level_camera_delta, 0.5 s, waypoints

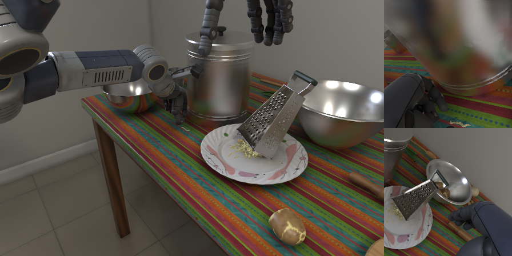R 63 82 394, 0 100 0, 79 0 62, 96, tips 15 -12 123, 21 106 124, 4 106 125, -13 107 122, -28 104 102. L -28 375 697, 17 98 -3, -17 0 -99, 12, tips 17 -28 107, 17 -66 108, 6 -44 74, -10 -40 66, -22 -39 59. Camera 408, 0 50 87, 100 1 0

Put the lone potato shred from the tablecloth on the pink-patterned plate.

R500501501 L503539502500500500501t500500500i500500500m500500500r500500500l500500500
